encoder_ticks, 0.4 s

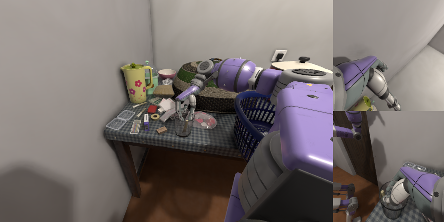R joints 121 101 -92 88 138 -87 -46, 327 -444 95, -35 40 -84, 76 64 -1, 6, tips 15 32 125, 16 62 126, 6 44 74, -10 40 66. L joints 105 16 -29 120 46 -50 110, 455 -82 526, -9 -98 16, -95 4 -31, 96, tips 15 12 123, 21 -106 124, 4 -106 125, -13 -107 122. Torso joints 324. Camera 165 -72 407, 47 -67 -57, -82 -58 0
3427,3199,997,3047,3615,1063,1529,6,15,32,125,16,62,126,6,44,74,-10,40,66,3244,2230,1720,3412,2571,1480,3304,96,15,12,123,21,-106,124,4,-106,125,-13,-107,122,324

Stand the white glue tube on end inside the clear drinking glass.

3489,3201,1028,3033,3606,1036,1626,6,15,32,125,15,61,126,6,44,74,-10,40,66,3246,2229,1720,3411,2571,1480,3304,96,15,12,123,21,-106,124,4,-106,125,-13,-107,122,323
